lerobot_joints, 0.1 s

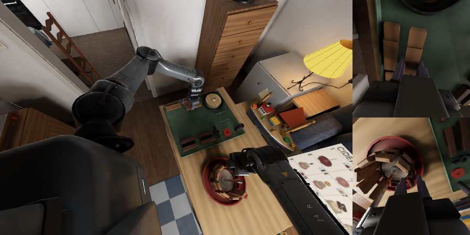R joints 95 3 -117 86 -63 7 13, 459 15 164, 0 1 -100, 31 95 0, 30. L joints 61 63 -89 79 -62 -8 105, 443 477 44, 0 0 -100, 2 -100 0, 33. Torso joints 772. Base. Camera 180 59 824, 14 42 -90, 95 -32 0
{"right_j1.pos": 95.4, "right_j2.pos": 2.5, "right_j3.pos": -117.1, "right_j4.pos": 86.5, "right_j5.pos": -63.2, "right_j6.pos": 7.3, "right_j7.pos": 12.6, "right_grip.pos": 32, "left_j1.pos": 60.7, "left_j2.pos": 63.0, "left_j3.pos": -89.3, "left_j4.pos": 78.8, "left_j5.pos": -62.0, "left_j6.pos": -7.9, "left_j7.pos": 105.1, "left_grip.pos": 35, "t1.pos": 771.6, "forward.pos": 0.0, "left.pos": 0.0, "turn_left.pos": 0.0}

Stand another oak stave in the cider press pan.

{"right_j1.pos": 100.7, "right_j2.pos": 3.3, "right_j3.pos": -115.2, "right_j4.pos": 90.1, "right_j5.pos": -65.1, "right_j6.pos": 11.0, "right_j7.pos": 13.1, "right_grip.pos": 32, "left_j1.pos": 62.6, "left_j2.pos": 68.5, "left_j3.pos": -87.7, "left_j4.pos": 89.8, "left_j5.pos": -62.7, "left_j6.pos": -10.7, "left_j7.pos": 107.3, "left_grip.pos": 0, "t1.pos": 772.5, "forward.pos": 0.0, "left.pos": 0.1, "turn_left.pos": 0.0}
